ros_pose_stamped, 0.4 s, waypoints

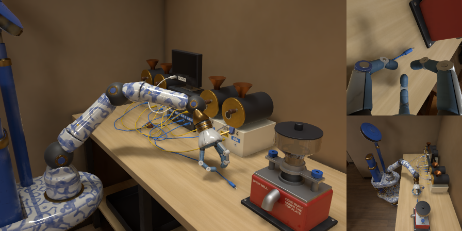R 507 -463 47, 0 -61 -79, -87 -40 31, 30, tips 0 -23 132, 20 12 133, -20 11 133. Base. Camera -171 -1165 599, 52 78 -34, 83 -56 -1
pose: {position: {x: 0.5070, y: -0.4635, z: 0.0466}, orientation: {x: 0.819, y: -0.473, z: 0.163, w: 0.281}}
gripper: {position: 0.0301}
thumb: {thumb_x: 0.0000, thumb_y: -0.0232, thumb_z: 0.1324}
index: {index_x: 0.0198, index_y: 0.0116, index_z: 0.1328}
middle: {middle_x: -0.0200, middle_y: 0.0112, middle_z: 0.1327}
base: {forward: 0.0000, left: 0.0000, turn_left: 0.000}

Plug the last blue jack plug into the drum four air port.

pose: {position: {x: 0.5066, y: -0.4655, z: 0.0424}, orientation: {x: 0.820, y: -0.471, z: 0.163, w: 0.282}}
gripper: {position: 0.0299}
thumb: {thumb_x: 0.0000, thumb_y: -0.0226, thumb_z: 0.1324}
index: {index_x: 0.0203, index_y: 0.0112, index_z: 0.1328}
middle: {middle_x: -0.0197, middle_y: 0.0110, middle_z: 0.1326}
base: {forward: 0.0001, left: -0.0001, turn_left: 0.000}
